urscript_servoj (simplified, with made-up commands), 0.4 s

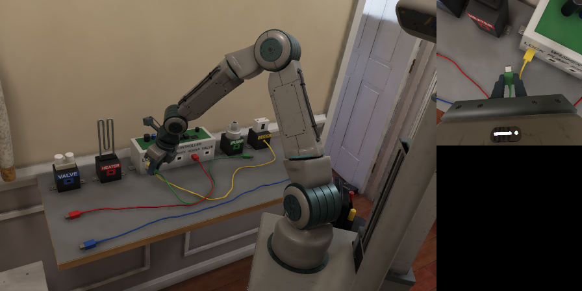R joints 51 30 36 117 -45 22 35, 542 -190 80, 34 -11 -94, -29 -96 1, 19. Torso joints 520. Base. Camera 186 769 779, 14 -85 -50, -97 -21 10
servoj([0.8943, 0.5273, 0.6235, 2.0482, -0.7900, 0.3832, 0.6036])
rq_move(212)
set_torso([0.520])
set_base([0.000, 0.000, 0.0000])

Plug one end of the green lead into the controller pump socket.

servoj([0.8309, 0.5000, 0.4126, 2.0846, -0.7990, 0.3296, 0.8315])
rq_move(253)
set_base([0.000, 0.000, -0.0002])
